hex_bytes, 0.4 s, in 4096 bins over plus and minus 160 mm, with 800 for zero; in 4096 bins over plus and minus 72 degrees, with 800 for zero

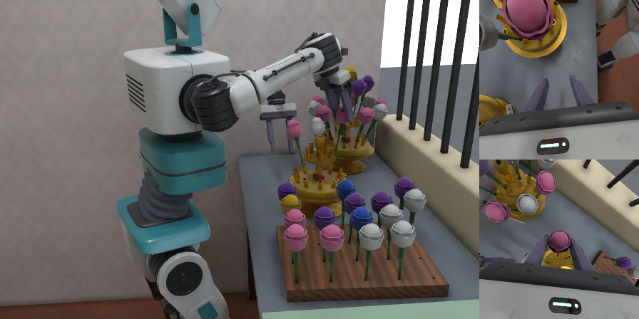R 335 418 1436, 35 93 13, 49 -7 -87, 53. L 137 562 1517, 8 91 -41, -98 1 -19, 54. Base. Camera 704, -1 36 93, 100 3 0

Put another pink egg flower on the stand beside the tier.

7DA8078207FD7F87F49D8800800800800800800937800800800
